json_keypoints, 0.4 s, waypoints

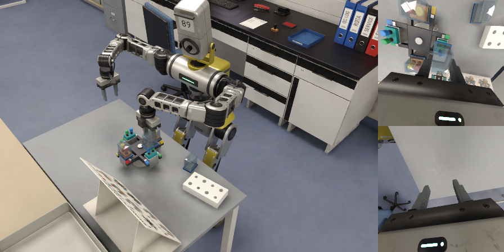R 301 -370 173, 0 0 -100, 99 -11 0, 56. L 414 35 204, 0 0 -100, 12 99 0, 40. Base. Camera 1168 877 1202, -59 -49 -64, -65 76 2
{"right": {"points": [301.2, -370.4, 292.8, 263.2, -366.1, 172.9, 339.0, -374.4, 172.8]}, "left": {"points": [413.5, 34.3, 323.9, 417.2, 64.4, 204.0, 410.3, 4.6, 203.9]}, "base": [0.0, 0.0, 0.000]}

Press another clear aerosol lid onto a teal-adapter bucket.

{"right": {"points": [301.1, -370.3, 292.8, 263.2, -366.1, 172.9, 339.0, -374.4, 172.8]}, "left": {"points": [412.7, 35.4, 270.9, 415.4, 57.8, 151.0, 410.3, 13.5, 150.9]}}
